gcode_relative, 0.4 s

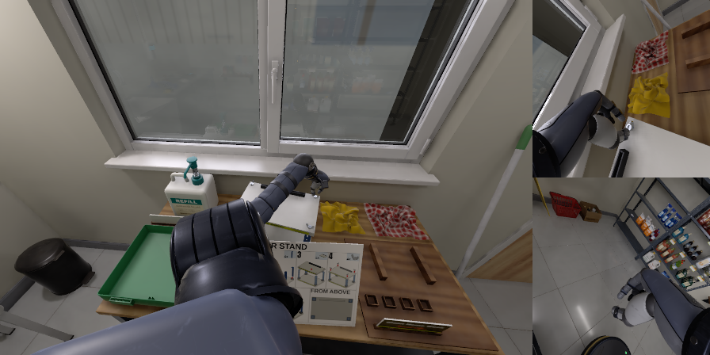R 587 -105 341, 0 -1 -100, 13 -99 1, 7, tips 15 31 125, 16 62 125, 6 44 75, -9 41 66, -21 39 59. L 483 620 229, -1 9 -100, -98 -21 -1, 5, tips 14 -33 124, 16 -62 126, 6 -44 74, -10 -40 66, -21 -39 59. Base. Head 72 39. Camera 75 81 830, 24 74 -63, 95 -31 0

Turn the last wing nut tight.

T1 G91 G1 X0.0 Y0.0 Z0.0 A0.0 B0.0 C0.0 S6.8
T2 G91 G1 X-2.0 Y1.8 Z3.1 A-8.8 B-2.5 C50.4 S6.6
